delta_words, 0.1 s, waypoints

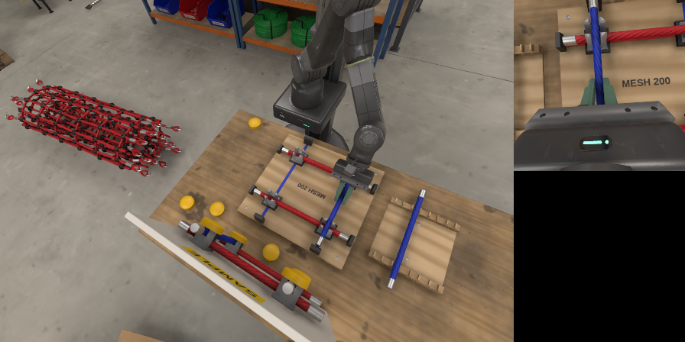R 179 762 330, -29 84 -46, -85 0 53, 14. Base. Camera 817, -10 85 51, 99 12 0

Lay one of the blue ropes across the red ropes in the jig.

R down 1 tipaway 0 open 18 B500500500
